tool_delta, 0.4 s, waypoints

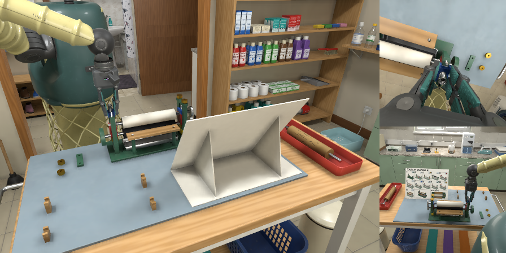R -287 384 880, -1 100 0, -92 -1 -39, 24. Base. Camera 1439, 0 46 89, 100 0 0

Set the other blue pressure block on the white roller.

R500500526500500500491 B500500500
